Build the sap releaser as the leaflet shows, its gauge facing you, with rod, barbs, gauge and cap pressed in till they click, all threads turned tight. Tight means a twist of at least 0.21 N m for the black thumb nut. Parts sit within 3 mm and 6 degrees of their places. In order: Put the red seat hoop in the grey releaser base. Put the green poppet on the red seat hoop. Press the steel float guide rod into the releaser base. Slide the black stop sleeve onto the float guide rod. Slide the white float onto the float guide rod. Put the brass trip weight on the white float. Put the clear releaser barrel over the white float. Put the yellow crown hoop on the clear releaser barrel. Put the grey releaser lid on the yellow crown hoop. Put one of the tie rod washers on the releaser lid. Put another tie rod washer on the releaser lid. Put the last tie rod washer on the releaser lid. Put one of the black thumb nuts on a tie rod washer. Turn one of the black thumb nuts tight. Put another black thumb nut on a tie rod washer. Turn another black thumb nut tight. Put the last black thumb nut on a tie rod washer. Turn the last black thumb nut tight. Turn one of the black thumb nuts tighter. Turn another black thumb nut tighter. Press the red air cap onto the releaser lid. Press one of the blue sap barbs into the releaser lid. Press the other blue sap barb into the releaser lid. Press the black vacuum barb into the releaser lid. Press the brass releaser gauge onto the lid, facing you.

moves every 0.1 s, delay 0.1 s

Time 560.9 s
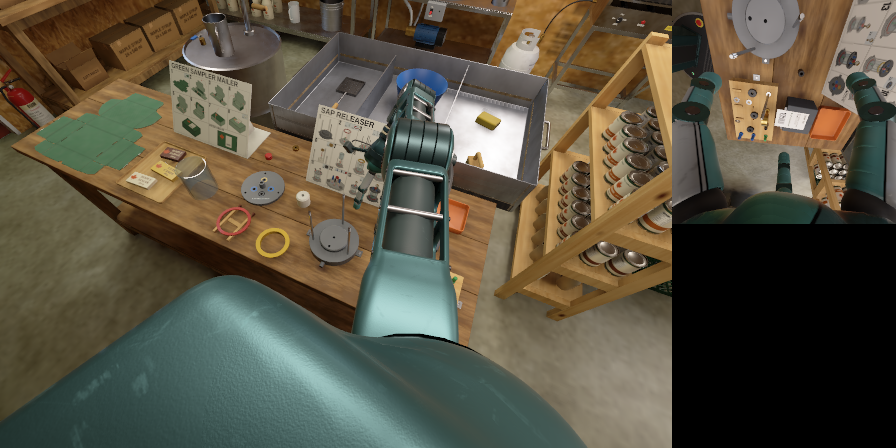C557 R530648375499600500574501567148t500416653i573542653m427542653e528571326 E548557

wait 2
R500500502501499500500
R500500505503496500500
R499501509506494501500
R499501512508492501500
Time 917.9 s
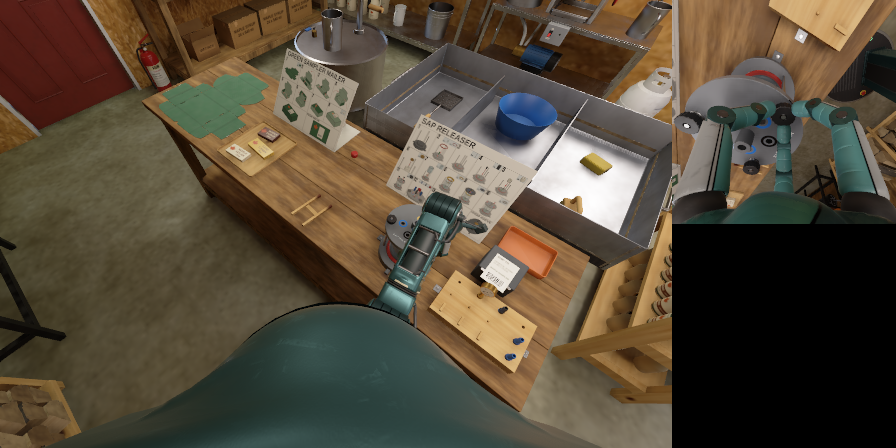C557 R567675347500600500426500433023t500480651i516509650m483510651e521638282 E501557

R500499500500551500500i489494495m514492494
R500500500500551499500t500511495i487492493m516491492
R500500500500551499500t500513494i485491492m518489490
R501500500500551500500t500506497i492495496m509494495
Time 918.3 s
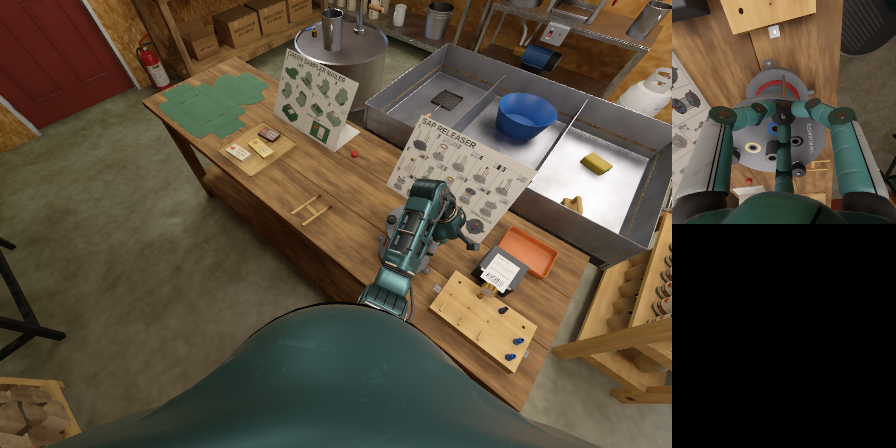C557 R567675347499600500400499499022t500480651i516509651m483510652e521634289 E501557

R501500500500550500500t500499500i500500501m499500500
R501499500499539500500i501501500
R501500500499519500500t500498500i501501500m499501500
Rt500498500i501501499m499501500
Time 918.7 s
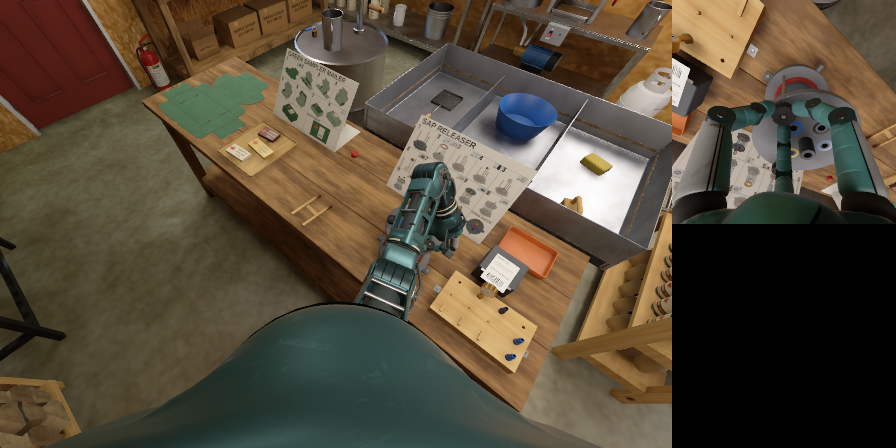C557 R567675347500600500422500563026t500479651i518510652m481511652e525626299 E501557

hold
R499499500500500500500
hold
hold
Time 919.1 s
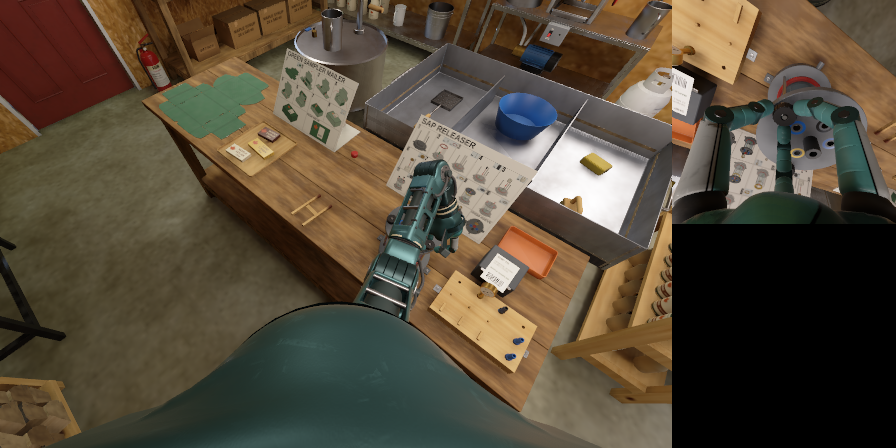C557 R567675347500600500425500567029t500477651i519511651m480512652e526625300 E501557

R500500501500479500500
R500500500500458501500i501501501m499501500
R500500499500449500500
R500500499501449500500i501501501
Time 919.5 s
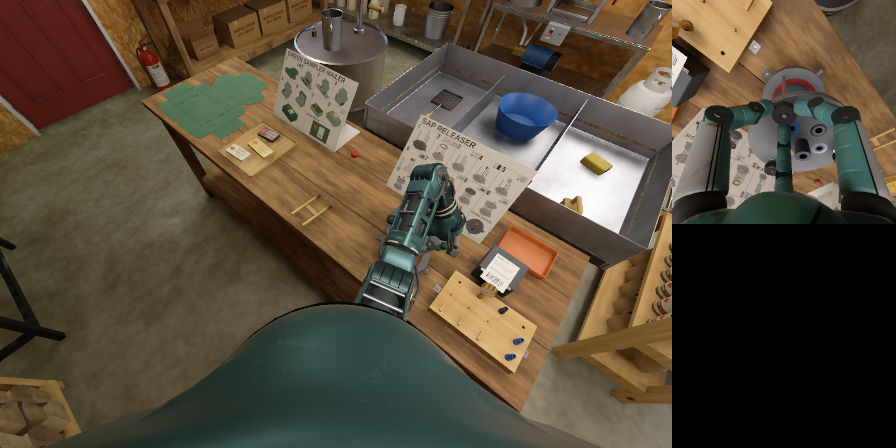C557 R567675347499600499409499541029t500477651i519511651m480512652e523629296 E501557

R500501499500450500500t500499500
R500501499500450500500t500500501i499500501m502499500
R500500500500450500500t500502501i497498500m504498500
R501500500501453500500t500503501i496498500
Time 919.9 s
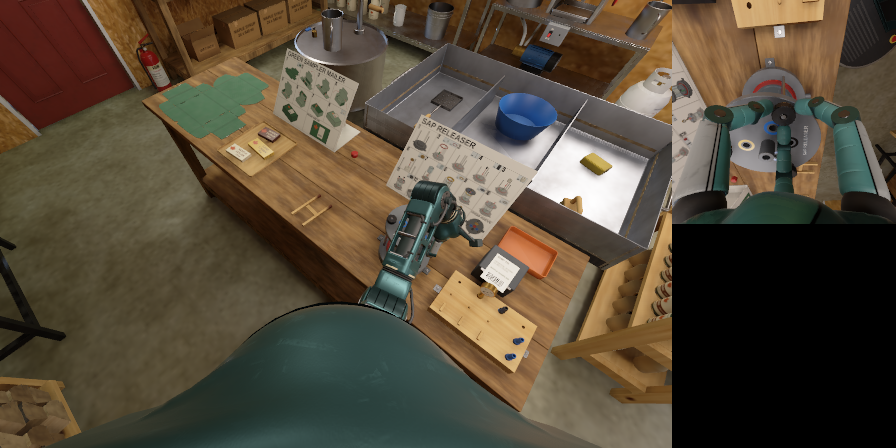C557 R567675347499600499406499467031t500476652i520512652m479512652e521636286 E501557

R501500500501470500500t500501500i499499500m501500500
R500500499501493500500t500505497i492495496m507496496
R500500499500519500500t500511495i485491492m514492492
R500500499500540500500t500510496i487492493m513492493
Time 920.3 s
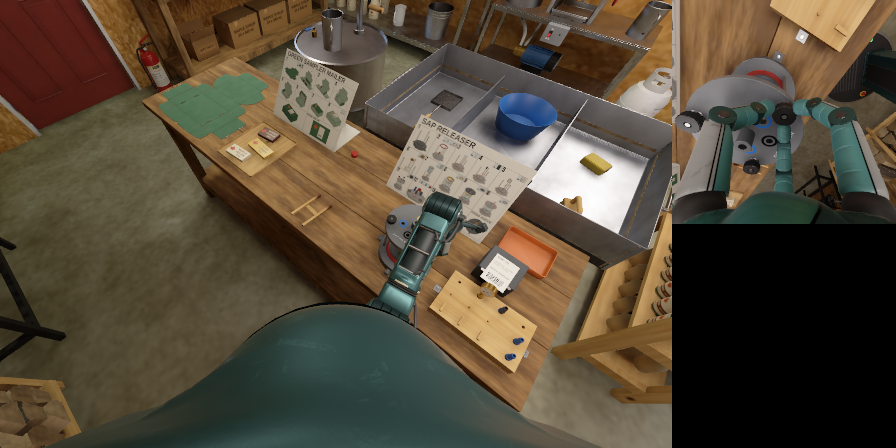C557 R567675347500600500428500430025t500479652i518510652m482510652e521638281 E501557

R500499500500549500500t500509496m512493494
R500499500500551500500
R500499500500551500500
R500499500499551499500t500507497i490494495m510494495
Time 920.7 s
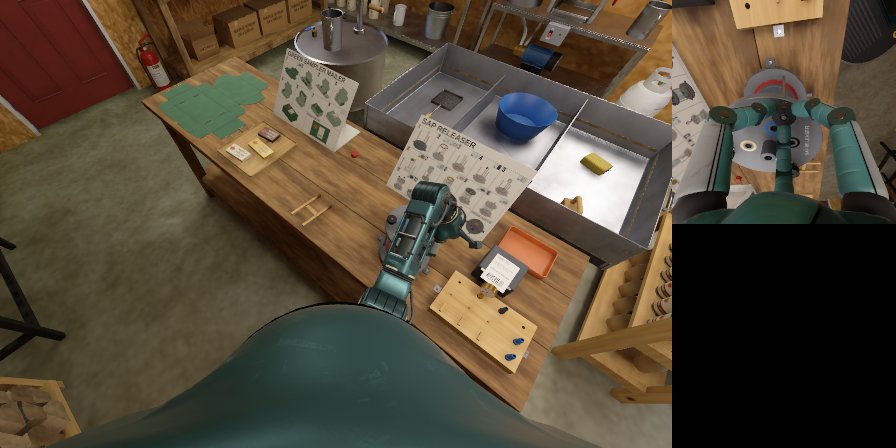C557 R567675346499600500401499489023t500480651i516510651m483510651e521635288 E501557

R500499500499551500500t500502499i497498499m503498499
R500499500500547500500t500499500i501500500m499500500
R500499500500530499500t500499500i501501500
R500499501500508500500t500498500i501501500m499501500
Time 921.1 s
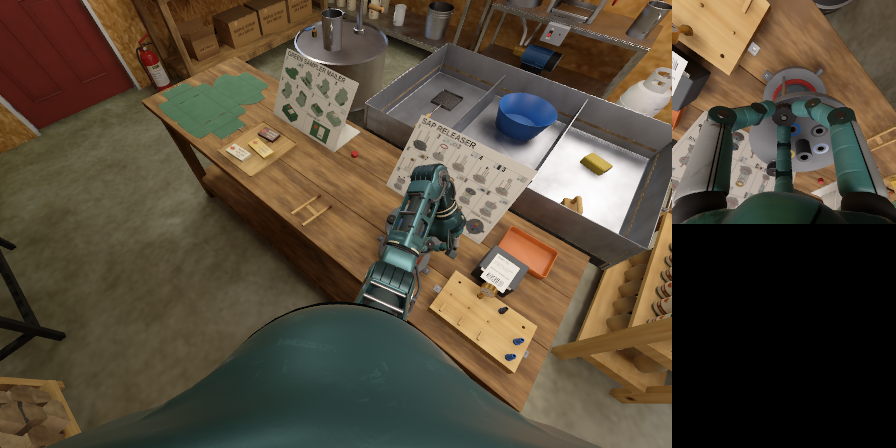C557 R567675346500600500419500559025t500480651i517510652m482511652e525627298 E501557

R500500501500481501500t500498500i501501499
R500501500500460501500
R500501500500450500500
R500500500500449500500t500499500i502501500m499501500
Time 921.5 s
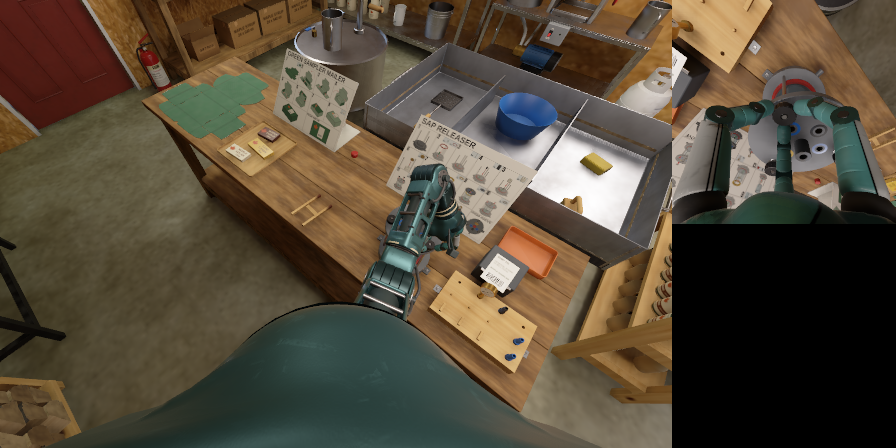C557 R567675347499600500409499542028t500477651i519511651m481511652e523629295 E501557

R500500499500449500500t500498501i502501501m498501500
R500500499501449500500t500500501i500500501m501499501
R500500499501450500500t500503501i498499501m503498501
R500500499500453500500t500504500i497498500
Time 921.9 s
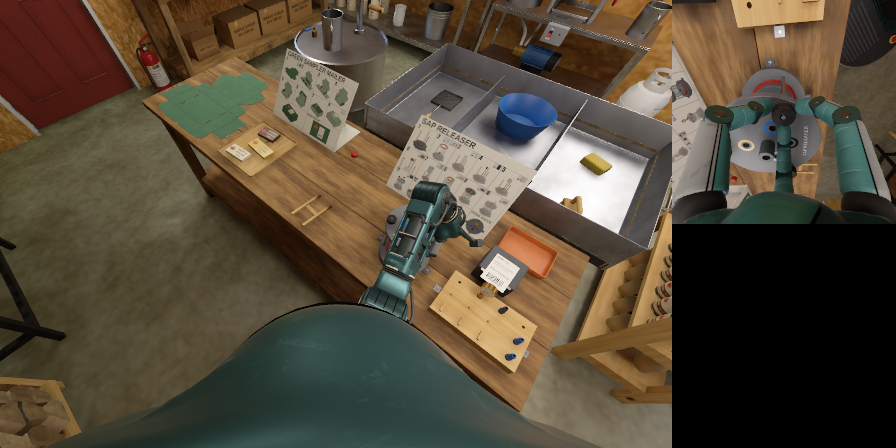C557 R567675347499600499406499467031t500476652i521512652m479512652e521636286 E501557

R501500500500471500500t500501500i499499500m502499500
R501501500501491500500t500501499i498499499m503498498
R500501500501511500500t500500499i499500499m502499498
R500500500500522500500t500497500i502501500m499501499
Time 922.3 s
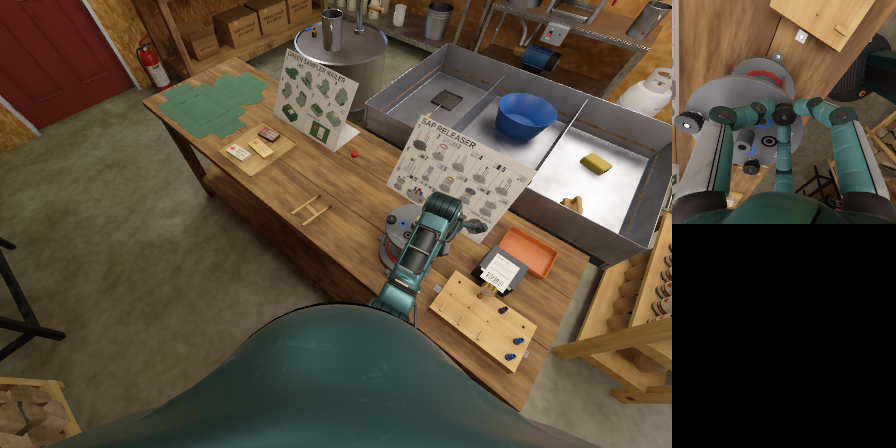C557 R567675347500600500429500430026t500479652i519511652m481511653e521638281 E501557

R500500500500517500500t500496501i504502501m496502500
R500500500500507500500t500496501
Rt500498500
hold
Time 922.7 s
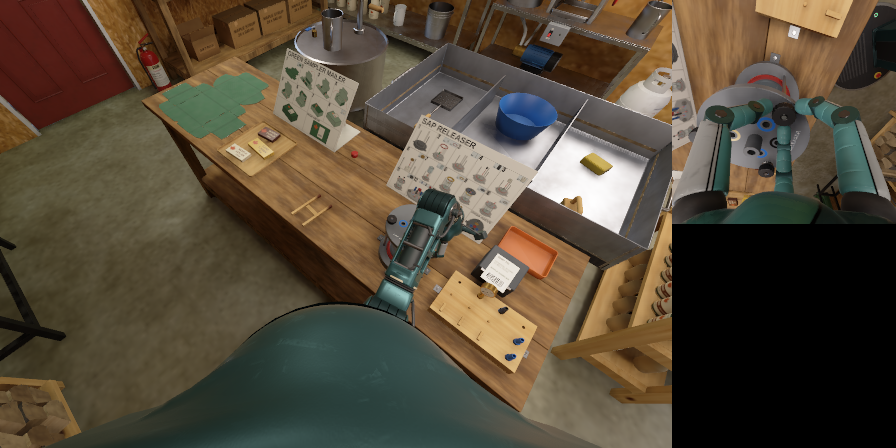C557 R567675347500600500415500447033t500475653i521512652m479512652e521637282 E501557

hold
hold
R500499500500487500500t500505500i495497500m504498500
R500499500500477500500
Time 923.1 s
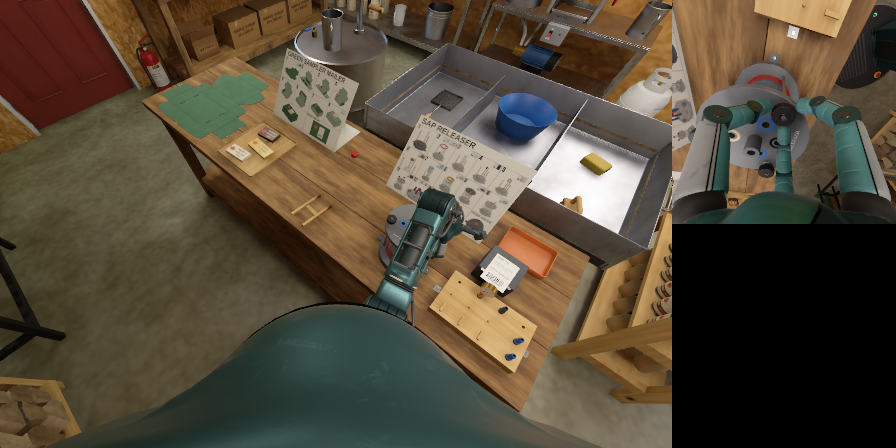C557 R567675347500600500416500445034t500474652i522513653m478513652e521637283 E501557

R501499500500483500500t500505500i495497500m504498500
R501500500500497500500t500505500i496498500m504498500
R500500500500519500500t500501500i498499499m502499500
R499500500500539500500t500511494i483490490m516491491
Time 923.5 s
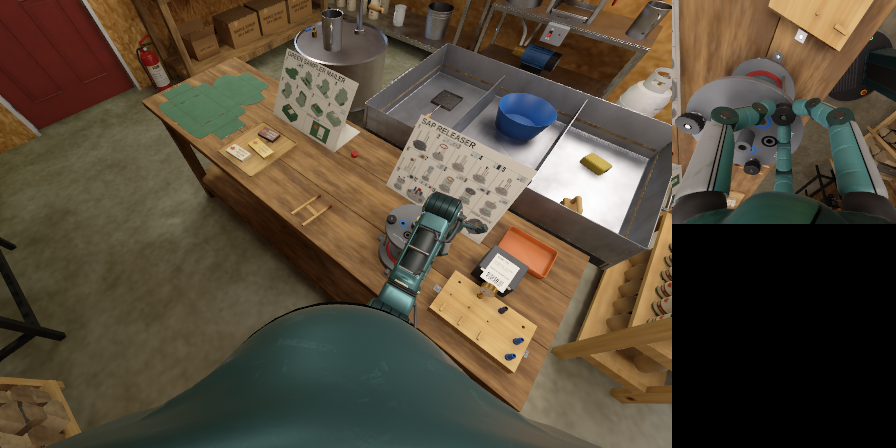C557 R567675347500600500426500433025t500480653i518510653m481511653e521638282 E501557

R500500501500549500500t500523487i471484480m529483480
R500500500500551499500t500522488i474485483m526485483
R500499500500552499500t500525486i470482478m530483479
R500499500500552500500t500528483i466480473m533481474
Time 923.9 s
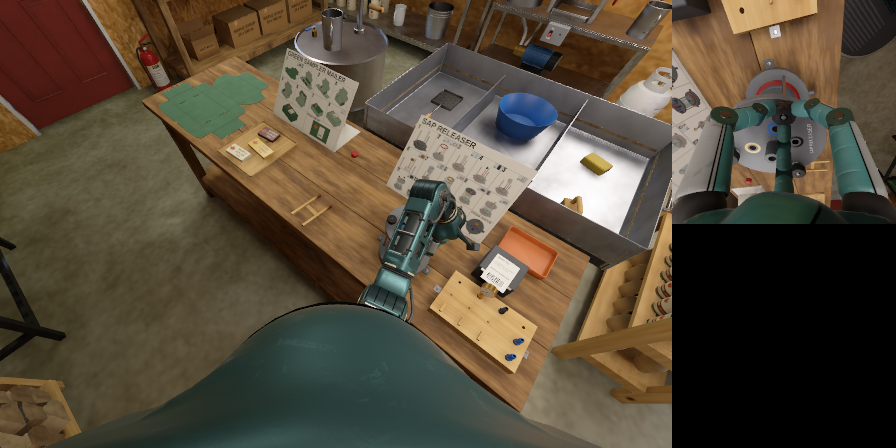C557 R567675346500600500400500498021t500481652i516509652m484510652e521635287 E501557

R500499500500551500500t500531481i463479469m536479470
R500498500499548500500
R500498499499530500500
R500498499500512500500t500530481
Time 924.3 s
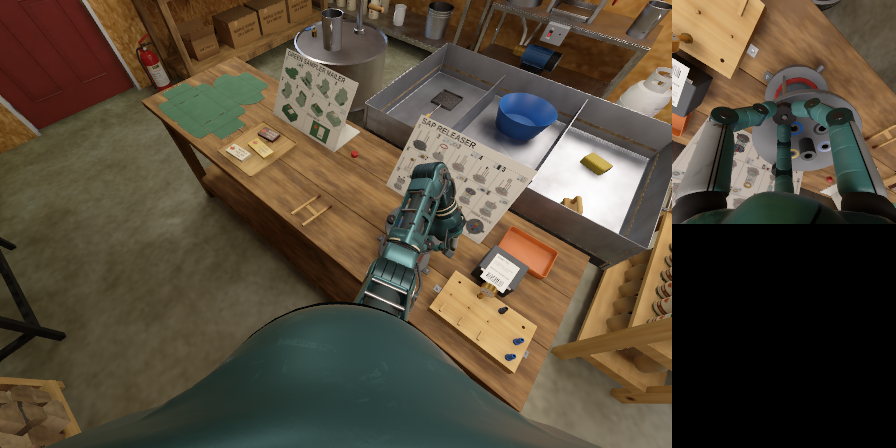C557 R567675346499600500422500563020t500481651i516509652m484509651e524626298 E501557

hold
hold
Rt500523487i470482479m528484480
Rt500508497i489493495m511494495
Rt500499500i500500501m500500501
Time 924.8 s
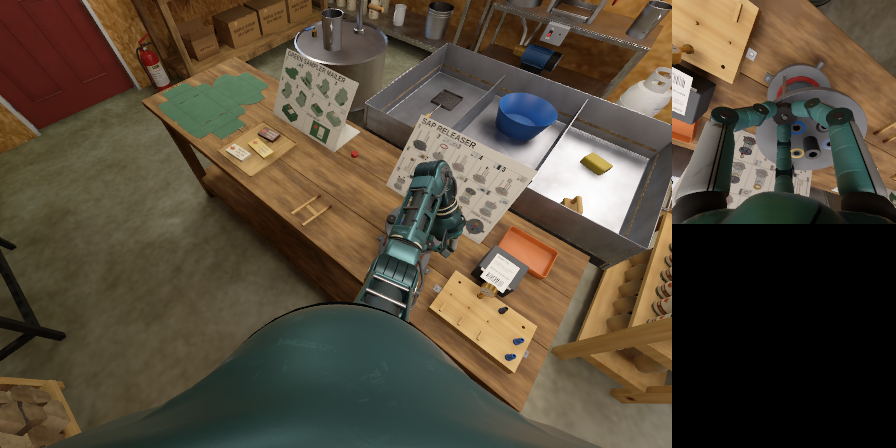C557 R567675346499600500425500566021t500481651i516510652m484509651e525625299 E501557

Rt500499500i501500500m499500500
Rt500499499i501500499m499501499
Rt500498500i501501499m499500499
Rt500497499i502501499m498501499
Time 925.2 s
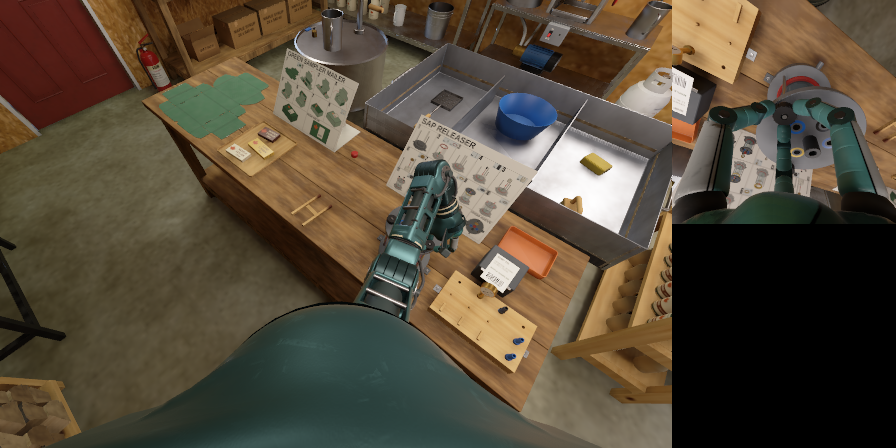C557 R567675347499600500425500566026t500479652i518511653m481511652e526625300 E501557

Rt500498500
Ri502501500
Rt500499501m498501501
R500500500500496500500t500499501i502501501
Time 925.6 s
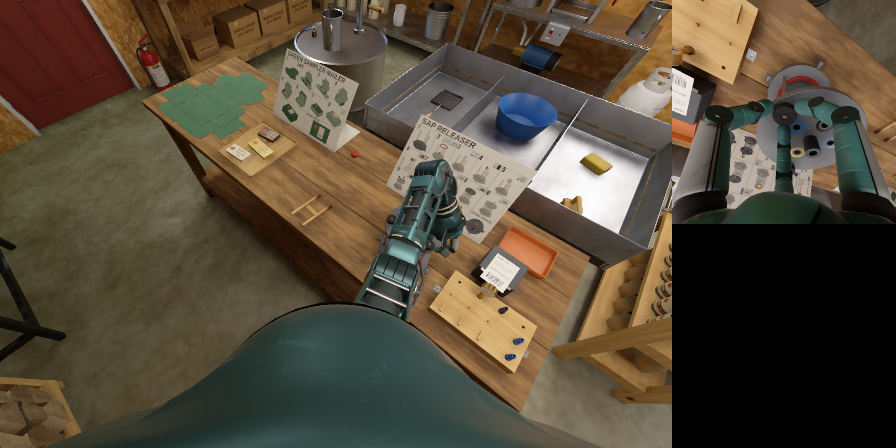C557 R567675347499600500425500567031t500476652i521512652m480512651e526625300 E501557

R499500501500477500500t500499501
R499501500500457500500t500502500i498499500m502499500
R499501499500447500500t500505500i495497500m504498500
R500500499500449500500t500505500
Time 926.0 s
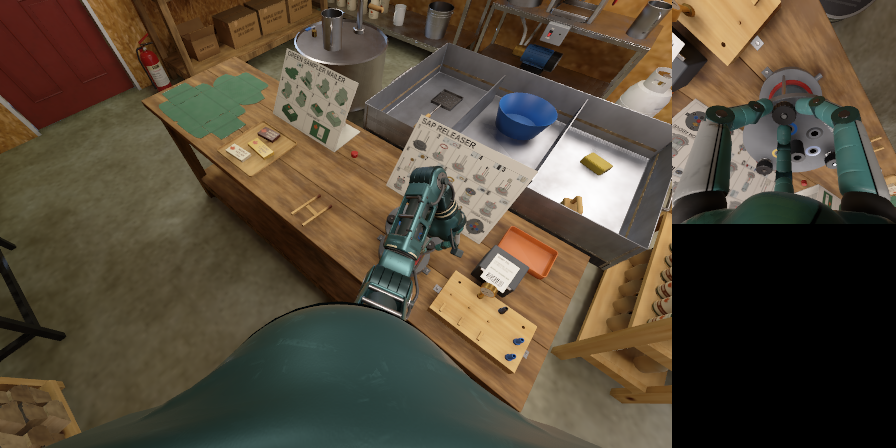C557 R567675347499600500404499529031t500477652i521512653m479512652e523629295 E501557

R501499499500468499500t500505500i495497500m504498500
R500500500501492499500t500502499i498499499m501500499
R500501501501521500500t500512494i485491492m516491492
R499500501500543501500t500520489i475486484m526485484
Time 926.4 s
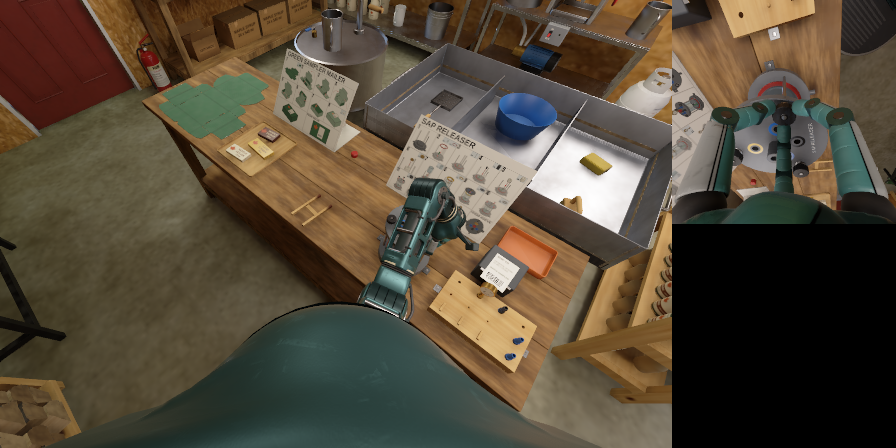C557 R567675347500600500400500497025t500480653i517510653m481511652e521634289 E501557

R499499501500553500500t500524487i471484480m530483480
R500499502500553499500t500526485i468482475m534481475
R502499500499535499500t500531481i466480471m534480472
Rt500533479i465480469m535480470
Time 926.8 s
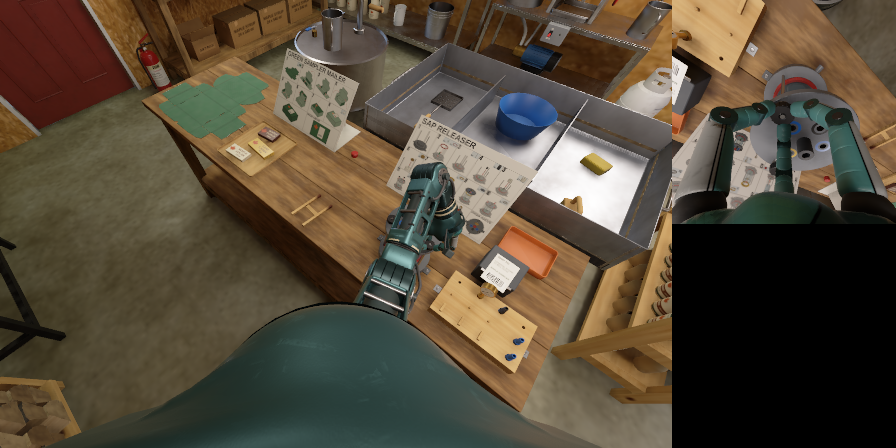C557 R567675347500600500422500562020t500480652i515509651m485509651e525627298 E501557

Ri465480470m534480471
hold
Rt500525486i472484480m527484480
Rt500509496i490494495m510494495
Rt500499500i501500500m499500500
Rt500499500
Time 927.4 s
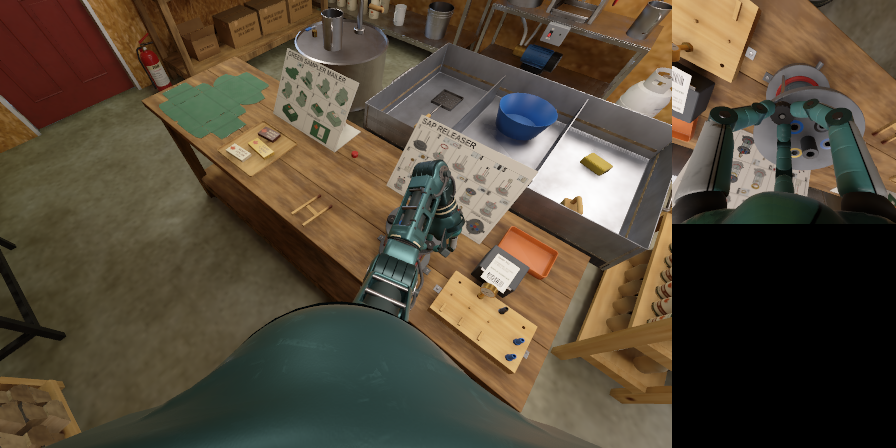C557 R567675347500600500424500565021t500479652i515509652m485509651e525625299 E501557

R502499498t500499500i501501500m499501500
Rt500498499i501500499m499500499
Rt500496500i502501499m498501499
Rt500498500i502501499m498501499
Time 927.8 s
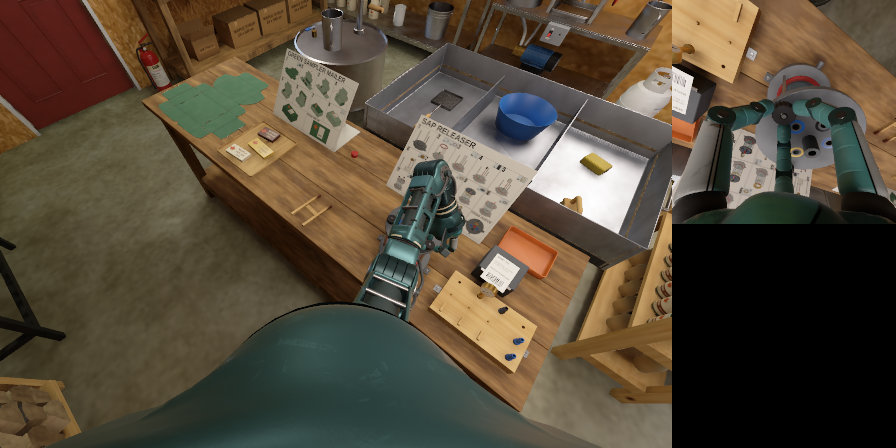C557 R567675347500600500425500566027t500477652i518511652m481511652e525625299 E501557

Rt500499500
hold
Ri502501501m499501501
Rt500499500m498501501
Ri502501501
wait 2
R499493500504500498500
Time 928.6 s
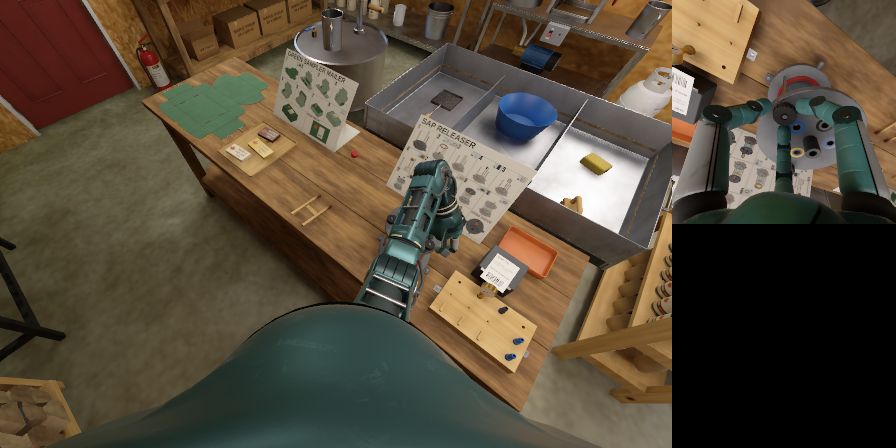C557 R567675347500600500425500566034t500474652i522513652m478513652e525625299 E501557

R499485500507499495500
R496482501507495495500
R493482504504489496500t500499500i502501500m498501500
R491486507501482498500
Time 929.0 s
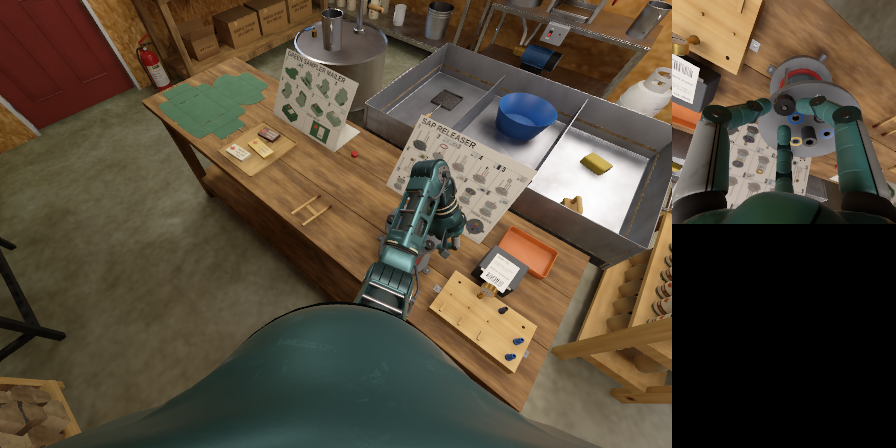C557 R567670347505600508423499564035t500474652i522513652m478513652e523628296 E501557

R490490511498477499500
R488495512497474499500
R487498512498473499500
R486500512498473499500
